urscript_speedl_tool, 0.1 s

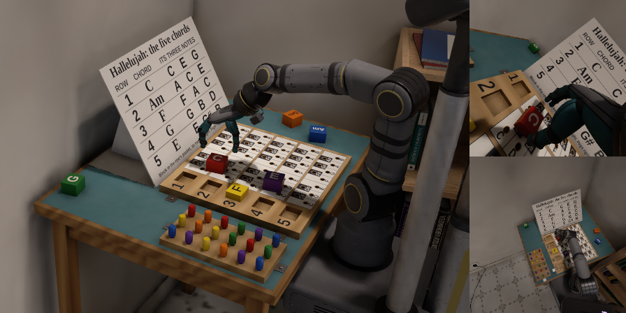R 23 831 1400, 0 100 0, -96 0 26, 64, tips 13 1 104, 20 78 106, 5 78 106. Base. Camera 918, 4 52 85, 100 -7 0

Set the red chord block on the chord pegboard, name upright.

speedl(in_tool([-0.002, -0.010, 0.080, -0.01, 0.01, 0.07]), a=5)
rq_move(51)
set_thumb([0.000, 0.000, 0.000])
set_index([0.000, 0.000, 0.000])
set_middle([0.000, 0.000, 0.000])
set_base([0.000, 0.000, 0.00])
